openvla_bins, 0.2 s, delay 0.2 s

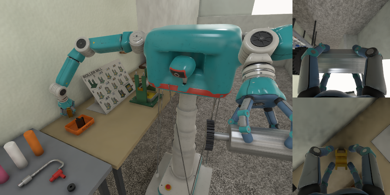R -522 87 1071, -9 61 78, 91 37 -18, 53, tips 0 -33 123, 33 0 123, 0 33 123, -33 0 123. L 223 84 308, -18 93 -31, 85 30 42, 73, tips 0 44 123, 45 0 123, 0 -42 123, -43 0 123. Base. Camera 619, -6 -87 -49

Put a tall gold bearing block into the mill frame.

128 128 128 128 128 128 93 128 132 128 125 128 128 128 124 128 132 128 128 128 128 128 128 128 128 118 128 128 128 128 128 128 128 128 128 128 128 128 128 128 128
